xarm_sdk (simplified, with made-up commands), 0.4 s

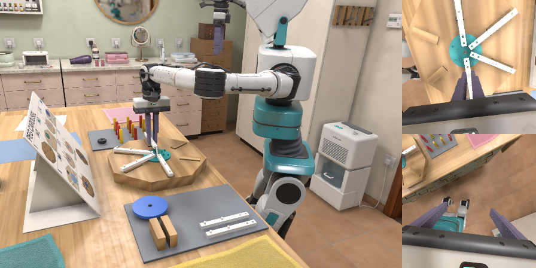R 329 -174 1250, 0 0 -100, 0 -100 0, 128. L 510 266 956, 0 0 -100, 84 55 0, 13. Base. Camera 158 1313 1442, 14 -91 -38, -98 -17 5
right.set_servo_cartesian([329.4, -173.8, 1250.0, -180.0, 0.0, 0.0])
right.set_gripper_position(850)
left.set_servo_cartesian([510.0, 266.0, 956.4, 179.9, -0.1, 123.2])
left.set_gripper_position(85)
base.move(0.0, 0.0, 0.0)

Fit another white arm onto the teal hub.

right.set_servo_cartesian([329.5, -174.0, 1249.8, -180.0, 0.0, 0.0])
left.set_servo_cartesian([509.4, 266.4, 953.7, 179.9, 0.0, 123.3])
left.set_gripper_position(0)
